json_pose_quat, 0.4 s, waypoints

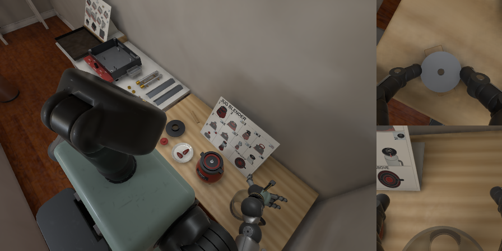R 471 -266 232, 72 3 -70, 3 -100 0, 119, tips 0 -70 145, 23 100 131, 0 68 147, -23 101 131. L 313 443 18, 39 18 -90, 42 -91 0, 43, tips 0 33 145, 23 -101 131, 0 -27 146, -23 -101 131. Base. Camera 58 -199 1131, 37 39 -84, 73 -69 0
{"right": {"position": [0.471, -0.266, 0.232], "rotation": [0.007, -0.921, -0.015, -0.389], "gripper": 0.119, "thumb": [0.000, -0.070, 0.145], "index": [0.023, 0.100, 0.131], "middle": [0.000, 0.068, 0.147], "ring": [-0.023, 0.101, 0.131]}, "left": {"position": [0.313, 0.443, 0.018], "rotation": [0.048, -0.952, -0.210, -0.217], "gripper": 0.043, "thumb": [0.000, 0.033, 0.145], "index": [0.023, -0.101, 0.131], "middle": [0.000, -0.027, 0.146], "ring": [-0.023, -0.101, 0.131]}, "base": [0.000, 0.000, 0.000]}

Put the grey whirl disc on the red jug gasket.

{"right": {"position": [0.471, -0.266, 0.233], "gripper": 0.120, "index": [0.023, 0.104, 0.128], "ring": [-0.023, 0.103, 0.129]}, "left": {"position": [0.313, 0.441, 0.024], "rotation": [0.049, -0.952, -0.210, -0.216], "gripper": 0.025, "thumb": [0.000, 0.008, 0.137], "index": [0.023, -0.091, 0.139], "middle": [0.000, 0.005, 0.133], "ring": [-0.023, -0.091, 0.139]}}
